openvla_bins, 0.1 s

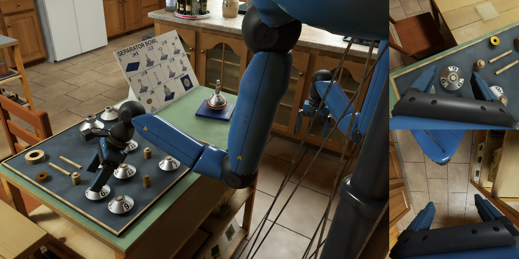R 473 7 1338, -2 86 51, -93 -20 31, 94. L -289 139 948, -54 80 26, -37 -50 79, 82. Base. Camera 1579, 2 -85 -53

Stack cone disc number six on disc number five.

128 128 128 128 128 128 255 127 132 131 128 128 127 221 128 128 128
